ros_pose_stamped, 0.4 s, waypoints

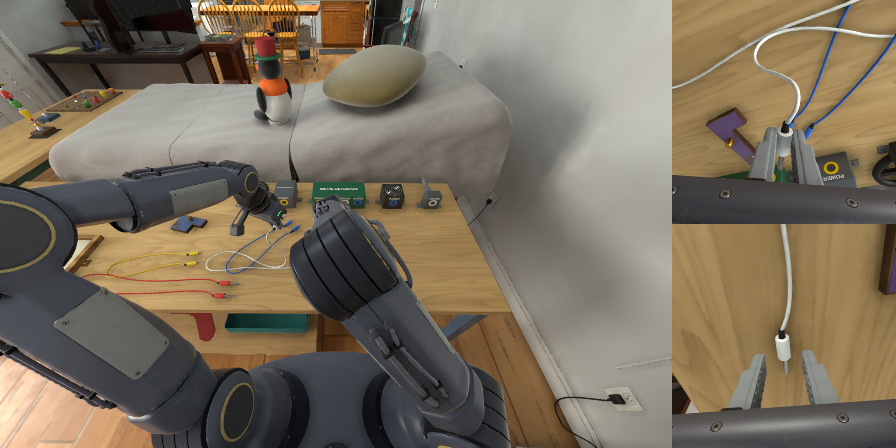R 433 -47 42, 1 -29 -96, 100 4 0, 35. L 490 180 140, 27 -13 -96, 43 91 0, 14. Base. Head 0 49. Camera 50 1 645, 66 0 -75, 0 -100 0
right_pose: {position: {x: 0.4330, y: -0.0475, z: 0.0423}, orientation: {x: 0.686, y: 0.712, z: -0.104, w: 0.106}}
right_gripper: {position: 0.0348}
left_pose: {position: {x: 0.4898, y: 0.1804, z: 0.1404}, orientation: {x: 0.215, y: 0.965, z: -0.034, w: 0.145}}
left_gripper: {position: 0.0137}
base: {forward: 0.0000, left: 0.0000, turn_left: 0.000}
head: {pan: 0.001, tilt: 0.851}

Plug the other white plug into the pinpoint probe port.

right_pose: {position: {x: 0.4320, y: -0.0477, z: 0.0150}, orientation: {x: 0.685, y: 0.713, z: -0.102, w: 0.107}}
left_pose: {position: {x: 0.4897, y: 0.1803, z: 0.1405}, orientation: {x: 0.215, y: 0.965, z: -0.034, w: 0.145}}
left_gripper: {position: 0.0000}
base: {forward: -0.0002, left: 0.0000, turn_left: 0.000}
